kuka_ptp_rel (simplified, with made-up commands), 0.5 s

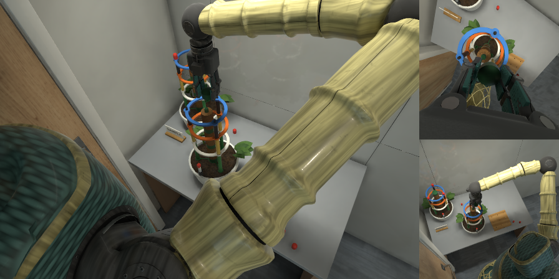R joints 118 34 67 116 -72 -75 77, 627 -48 508, 0 0 -100, -4 -100 0, 40. Torso joints 808. Base. Camera 37 -346 1051, 56 30 -77, 37 -93 -10

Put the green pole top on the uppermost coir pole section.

PTP_REL {A1 -3.82, A2 -2.76, A3 -2.19, A4 -0.82, A5 -4.17, A6 3.74, A7 2.17}
GRIP(30.8)
